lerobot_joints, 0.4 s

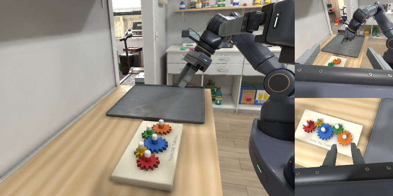R joints 33 38 92 114 105 -70 57, 440 -51 211, 54 22 -81, 37 -93 0, 32. L joints 22 -20 -16 109 58 101 64, 289 242 392, 38 -92 -13, -92 -35 -20, 110. Torso joints 502. Camera 389 637 424, 23 -90 -36, -97 -23 -4
{"right_j1.pos": 33.2, "right_j2.pos": 38.0, "right_j3.pos": 91.8, "right_j4.pos": 114.3, "right_j5.pos": 104.7, "right_j6.pos": -70.4, "right_j7.pos": 57.4, "right_grip.pos": 29, "left_j1.pos": 22.0, "left_j2.pos": -19.7, "left_j3.pos": -15.8, "left_j4.pos": 109.1, "left_j5.pos": 58.1, "left_j6.pos": 100.8, "left_j7.pos": 64.5, "left_grip.pos": 100, "t1.pos": 502.2}

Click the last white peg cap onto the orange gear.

{"done": true}
